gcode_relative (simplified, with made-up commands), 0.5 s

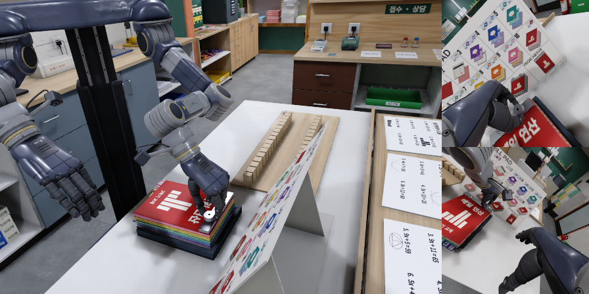R 605 -79 201, 1 0 -100, 73 69 0, 96, tips 15 -12 123, 21 106 124, 4 106 125, -13 107 122, -28 104 102. L 628 180 90, 0 0 -100, -84 -55 0, 9, tips 16 -29 124, 15 -64 125, 7 -44 66, -10 -41 58, -21 -40 53. Base. Camera 1156 34 562, -83 29 -48, 36 93 -6

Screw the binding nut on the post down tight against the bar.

T1 G91 G1 X0.0 Y0.4 Z0.0
T2 G91 G1 X-0.5 Y-0.5 Z-0.3 A0.0 B0.2 C-53.7 S0.0
T2 M100 (index) 0.4 1.6 -0.7
T2 M100 (middle) 0.1 -1.1 -1.4
T2 M100 (ring) 0.1 -0.6 -1.1
T2 M100 (little) -0.4 -0.8 -0.9
